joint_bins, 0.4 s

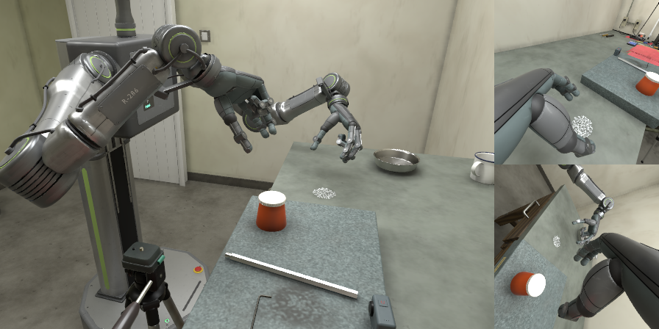R joints 37 69 115 91 -79 -49, 609 -400 1175, 56 -10 -82, 17 99 0, 91, tips 18 1 148, 28 110 149, 7 110 149, -12 48 78, -26 46 71. L joints 59 1 66 51 -86 12, 752 -83 1040, -36 -55 -75, -84 55 0, 92, tips 18 -1 148, 29 -110 149, 8 -111 149, -12 -48 78, -25 -46 71. Torso joints 727. Camera 781 -1088 1421, -25 88 -40, 96 27 0

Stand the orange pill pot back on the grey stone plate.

done
